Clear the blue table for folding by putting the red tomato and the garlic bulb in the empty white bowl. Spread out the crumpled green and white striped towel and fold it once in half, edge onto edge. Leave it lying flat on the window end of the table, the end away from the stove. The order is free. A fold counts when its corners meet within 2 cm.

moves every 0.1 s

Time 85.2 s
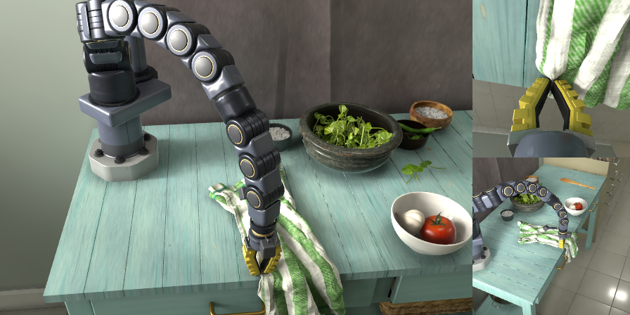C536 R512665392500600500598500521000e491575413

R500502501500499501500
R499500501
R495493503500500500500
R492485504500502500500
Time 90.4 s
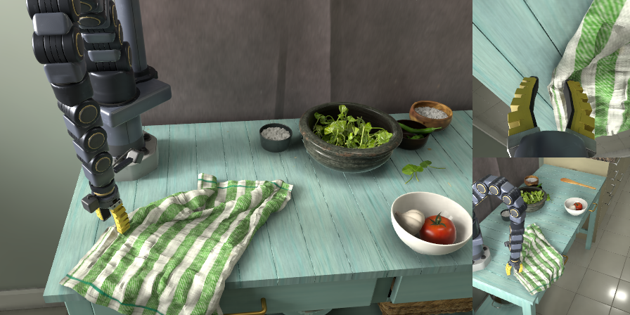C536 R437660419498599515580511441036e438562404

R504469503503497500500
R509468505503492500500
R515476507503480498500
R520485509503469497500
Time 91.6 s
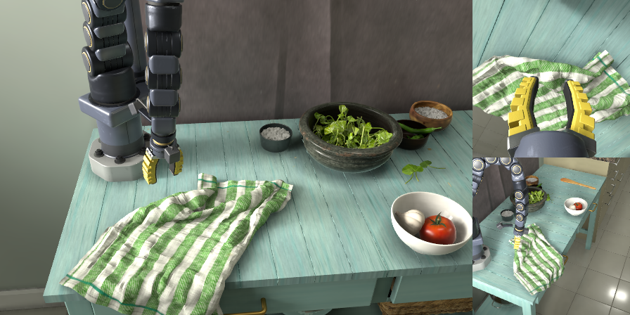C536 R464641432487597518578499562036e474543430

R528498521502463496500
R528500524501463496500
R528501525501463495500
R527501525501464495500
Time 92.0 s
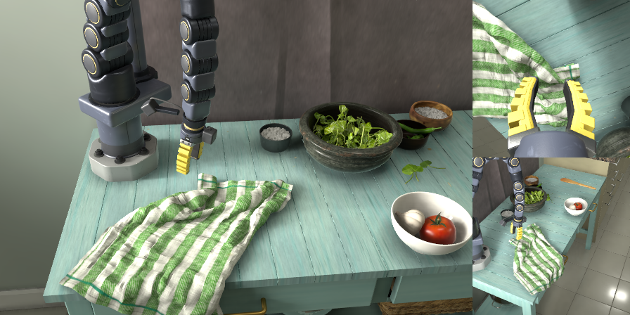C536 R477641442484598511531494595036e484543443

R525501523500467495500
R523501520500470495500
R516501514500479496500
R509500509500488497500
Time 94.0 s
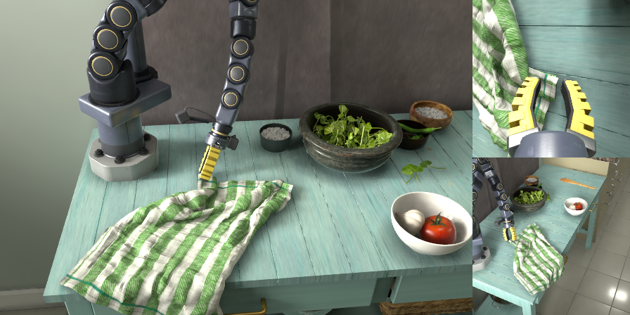C536 R482662457464584460487538592030e504575500

R500506498
hold
hold
hold
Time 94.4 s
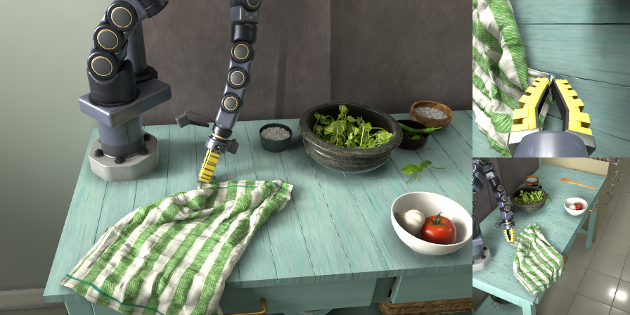C536 R482663457464584460487538592000e504577499

hold
R501500500501499500500
hold
hold
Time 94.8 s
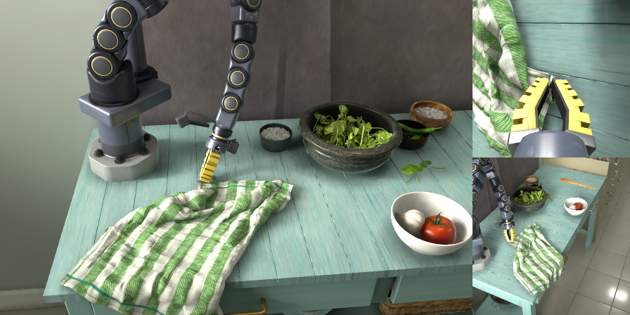C536 R482663457465585461487537592000e505577498

hold
R500498501
R498491506
R497483510
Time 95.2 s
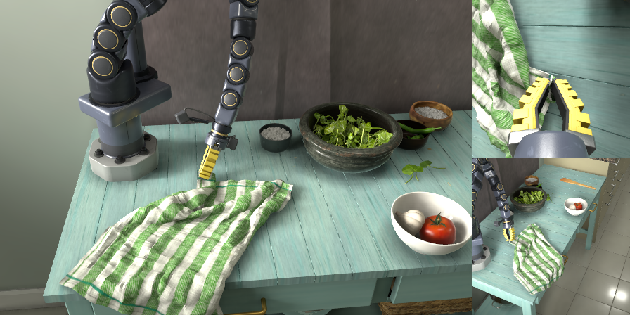C536 R481660459465585461487537592000e504575500

R497481510500501500500
R497483509499501500500
R497490506
hold
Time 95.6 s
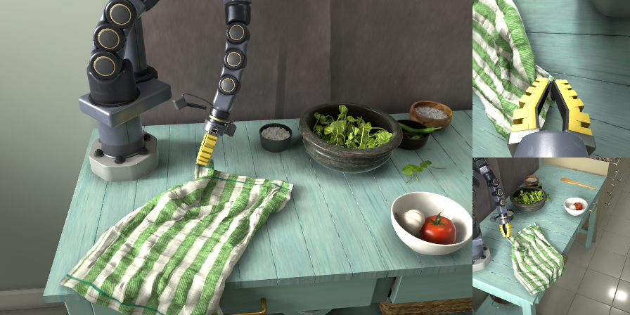C536 R480655462465585460487538592000e500568504

hold
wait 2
R499493508503501501500
R498487516506502502500
R497484520508502502500
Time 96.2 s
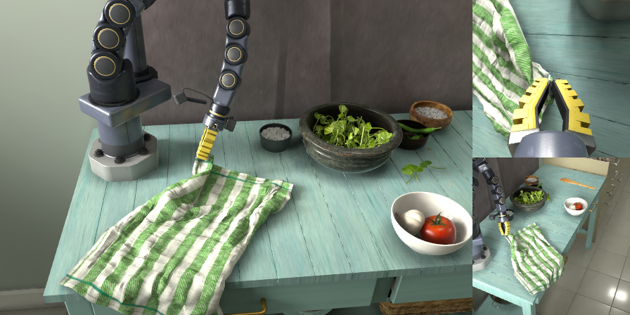C536 R480652465463586464488534593000e499564504

R497483523508502502500
R500486526508502501500
R502491528507501500500
R504497527504502500500
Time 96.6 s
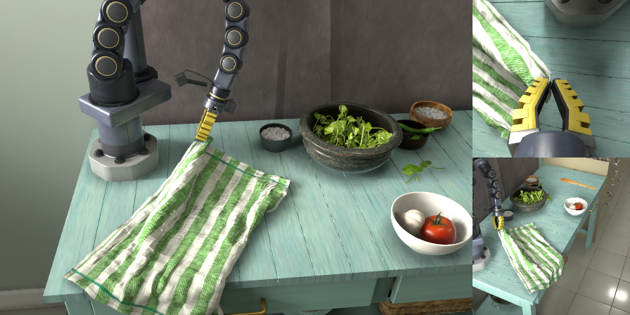C536 R480646476461589475490523597000e495555506

R508504526502504499500
R509509525501505498500
R510511524502504498500
R510511520503504498500
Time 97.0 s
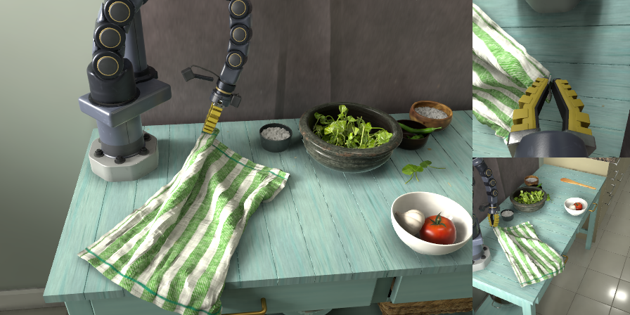C536 R483648486462590479496521598000e495557512

R507509515502503498500
R504505508501502498500
R501501503
hold
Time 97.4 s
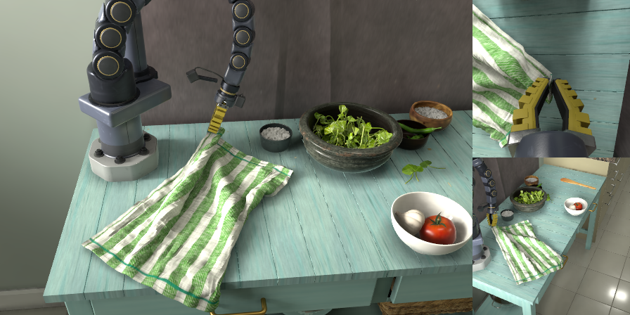C536 R486651492463591483500519598000e496558513

hold
hold
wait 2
R507501497502503494500
R514501494505508487500
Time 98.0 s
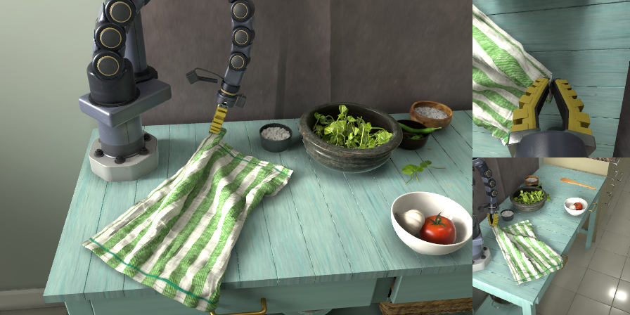C536 R488652491469594486505516599000e497557511

R520501491507512482500
R525502489508515478500
R525503485505519481500
R524503482502522488500
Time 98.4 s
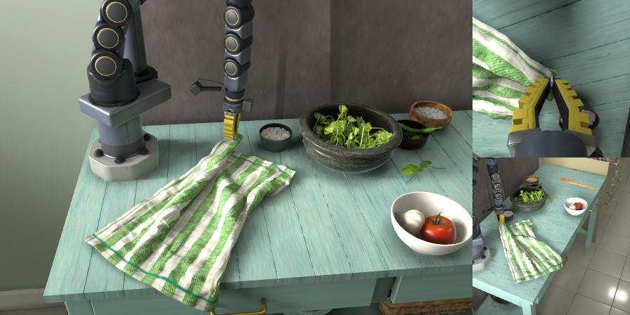C536 R498653485494600499533503594000e501553489

R525502480501523492500
R523502480500522495500
R519502483500519498500
R513502487500515500500
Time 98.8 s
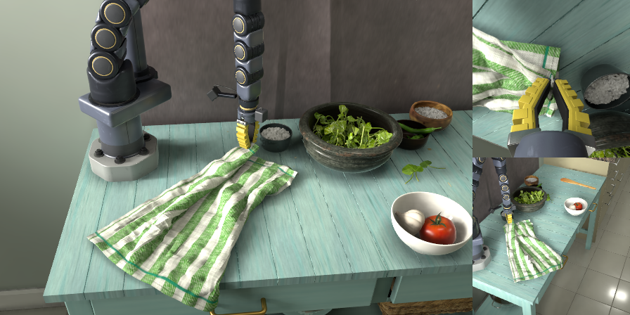C536 R507653477500600500560500580000e504554479

R507501493500508500500
hold
hold
hold
R492500507500500506500
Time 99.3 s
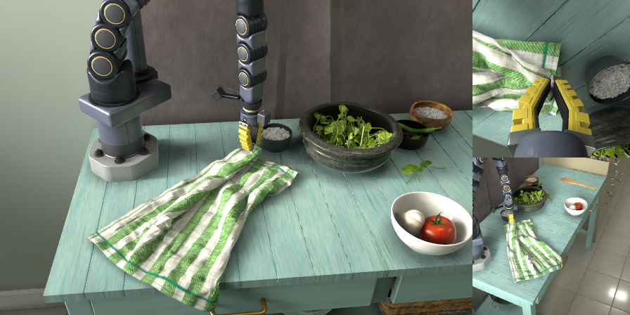C536 R508654476500600500564500577000e505554478

R483501515501500512500e500505536
R478502520502499518500
R477502521502499521500
R476501521501499524500
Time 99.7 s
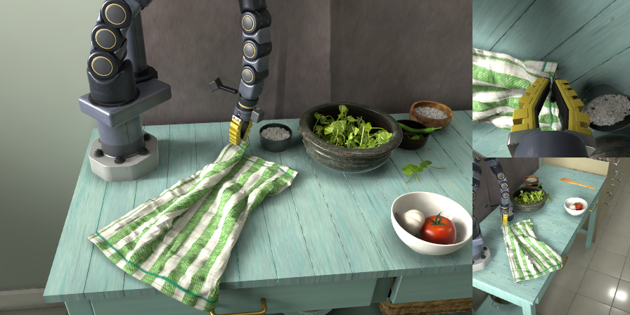C536 R501654483480598502562511578000e504558495

R476502521501499525500
R477505518501499523500
R480507515500499519500
R485511511500499512500
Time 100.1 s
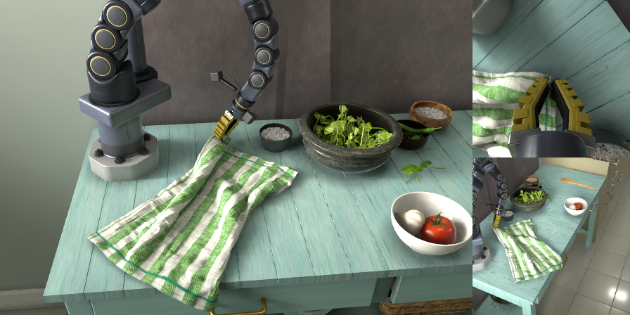C536 R490656492445584502552532579000e505568504

R487515509500500506500
R489516507500500503500
R492515505501500501528
R495509503
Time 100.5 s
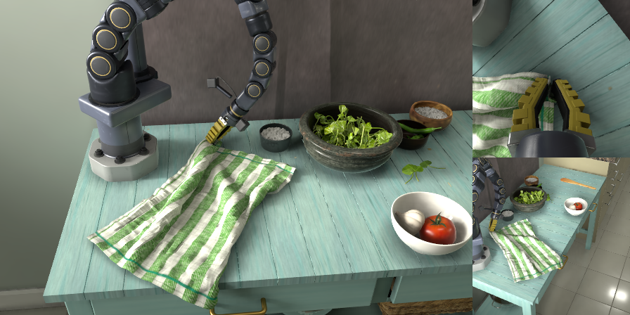C536 R485663496440580503550534580008e507575505

R498502501500499500500
R501502502501499500500
R501500502
R507491503
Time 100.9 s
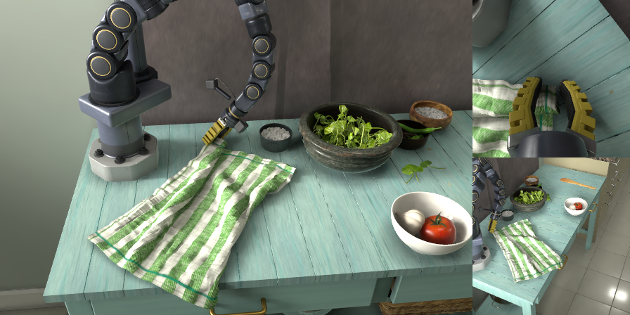C536 R485663496440580503549534580028e507575505

R514481502499500499500
R520476494499501494500
R524476485500501487500
R527477473501501478500
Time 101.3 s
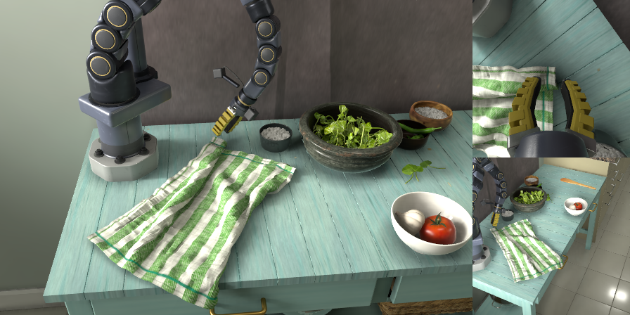C536 R493654493448586503553529580030e505565504

R529479463500500472503
R530480459499499471500
R530482458498498472504
R531487457497498479500
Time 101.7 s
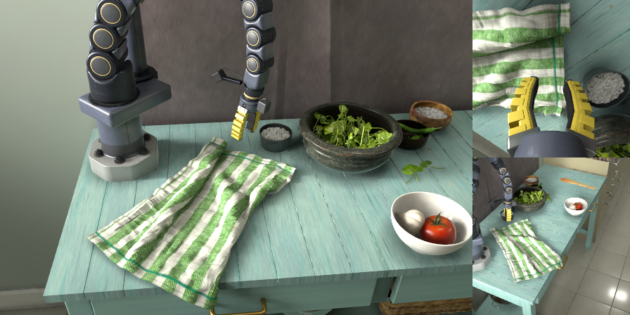C536 R505646478483598503560508580036e501549488

R535493457497499487500
R536500457498500494500e513507471
R535504461
R528505470
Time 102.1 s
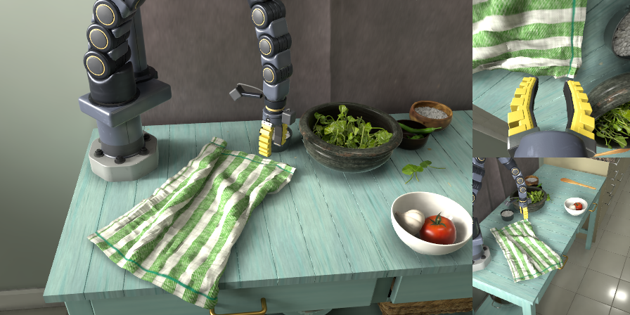C536 R522644457500600500560500580036e505550473

R517504481
R508503490
hold
hold
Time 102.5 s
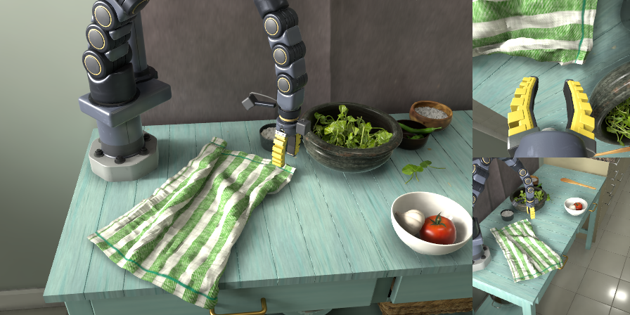C536 R526645452500600500560500580036e508552469

R500499501
hold
hold
R500501500501494499500
R500502500501488499497
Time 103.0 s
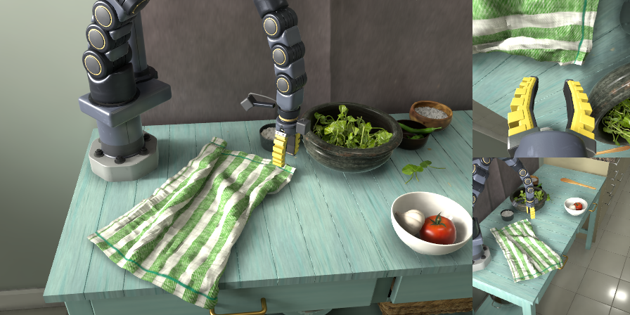C536 R526645452501600501555499584036e508552468

R500503500502479498500
R500505499503471497496
R500506499503466496500
R499506500503464495497
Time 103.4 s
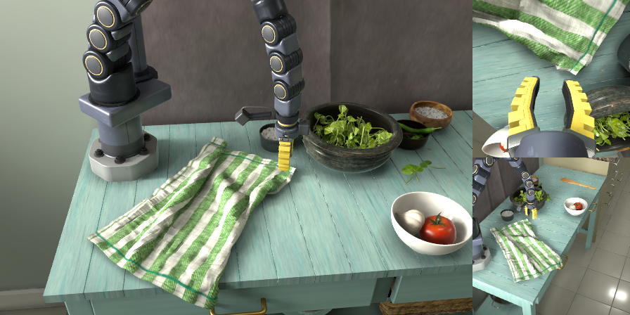C536 R526647452504600506513494599032e508552461

R499506500503462494500
R499507500502462494500
R499507500501463493500
R499507500501463492496
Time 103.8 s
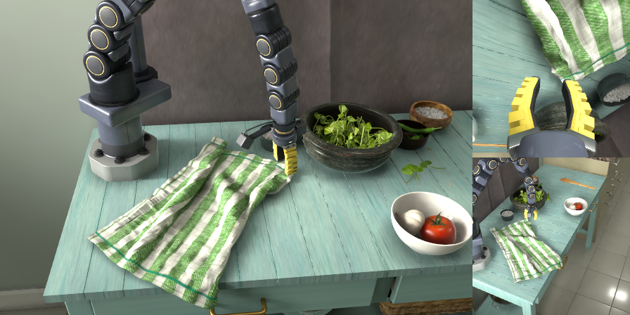C536 R526650452509599513457493590030e506553451

R500506500501463492500
R500507501500465492500
R501513502500473493500
R503520503500482495500
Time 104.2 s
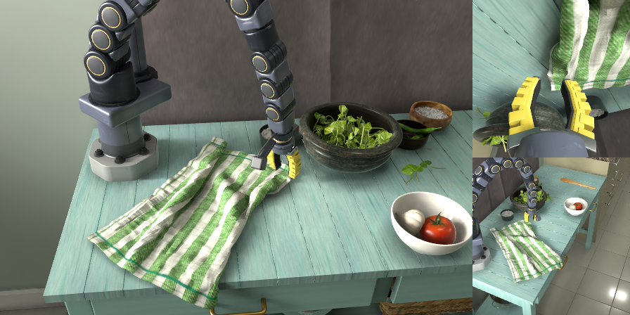C536 R526654452512598518423498564030e504558442

R504522504500491497500
R503521505500497499500
R502518505
R502514503500500500470
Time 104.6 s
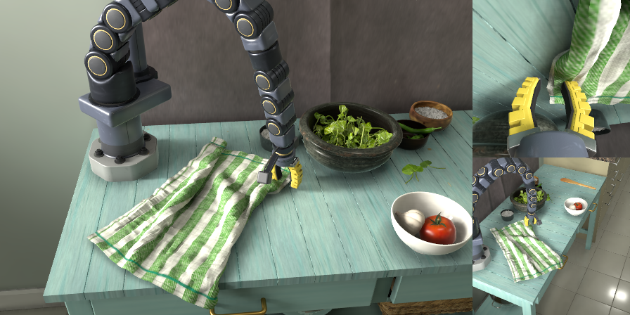C536 R528664454513597519418500557030e507567441

R501508501
hold
R501501500500499500500
hold
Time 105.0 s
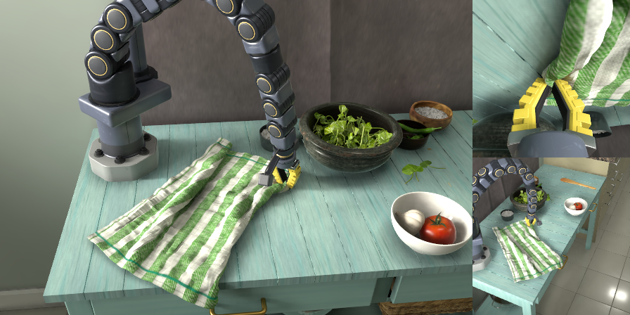C536 R528665454512597519417500556000e508568441

R500502500499499499500
hold
R500501500500499500500
hold
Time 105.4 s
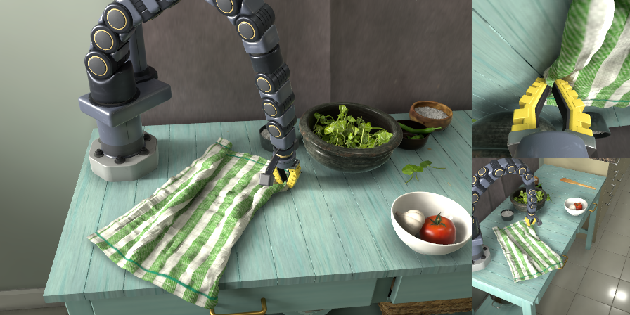C536 R528665454513597519416500555000e508568441

hold
R500499499
R501491494
R503482488500501500500
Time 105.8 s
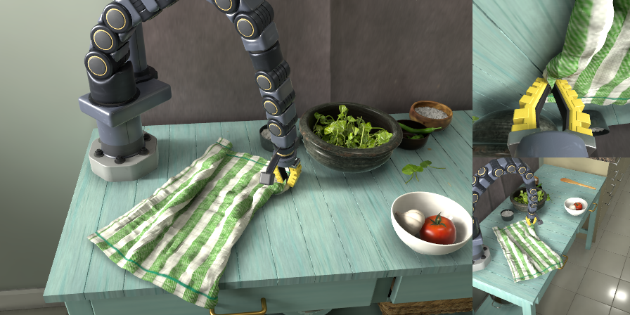C536 R528662452513597519416500555000e507567441

R503478486500502500500
R503480487500502500500
R503488492500502500500
hold
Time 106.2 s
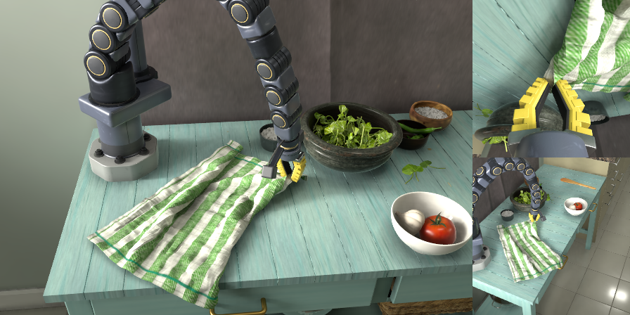C536 R529655448513597519418500557000e505560439

hold
R500500500
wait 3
R504493494497501503500
R508486487494503505500
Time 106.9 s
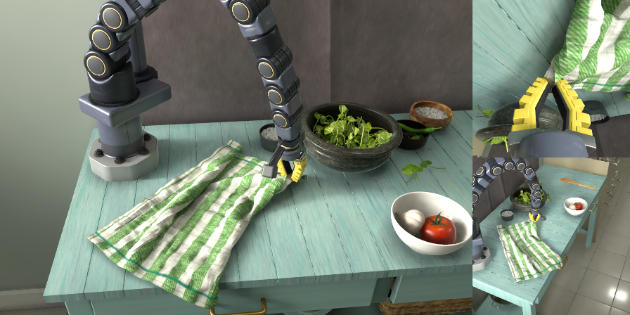C536 R530654447511598517418499558000e506559440

R510482483493504506500
R510481482492504507500e511487518
R513482479491504506500
R514486478491504506500
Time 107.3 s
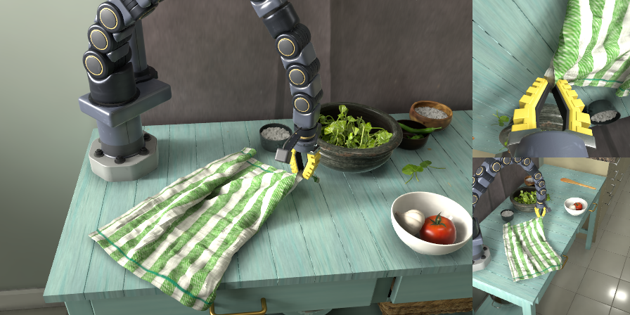C536 R534647440504600507421499562000e510553447

R515490478494504504500
R516495477498505502500
R517499476500505500500
R515502477500504500500
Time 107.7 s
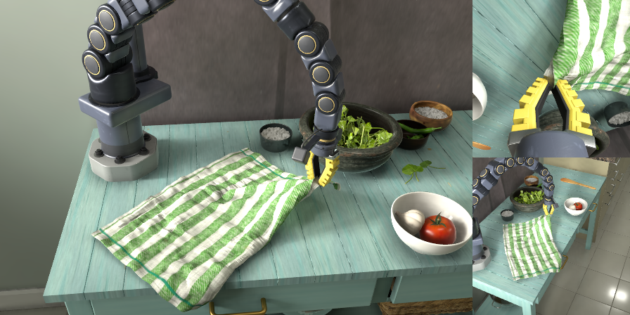C536 R541644431499600500426499567000e513556443

R513503480500503500500
R512502484500503499500
R506502491
hold
